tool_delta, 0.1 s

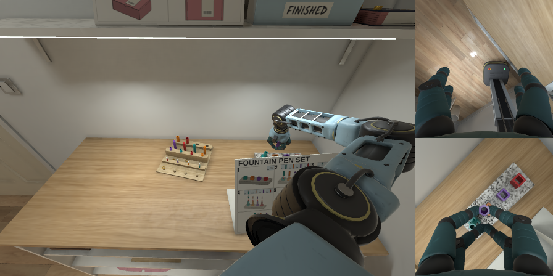R 348 550 573, 23 94 25, 72 1 -70, 10, tips 19 -12 130, 19 14 131, -19 6 130, -19 -5 130. L -477 297 80, 0 100 0, 70 0 72, 112, tips 19 66 131, 19 -66 131, -19 -66 131, -19 66 131. Base. Head -46 41. Camera 683, 0 66 75, 100 0 0

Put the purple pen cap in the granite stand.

R524543519490500525490t500511496i500482492m500483491r500517491 L500500500 B500500500 E500500
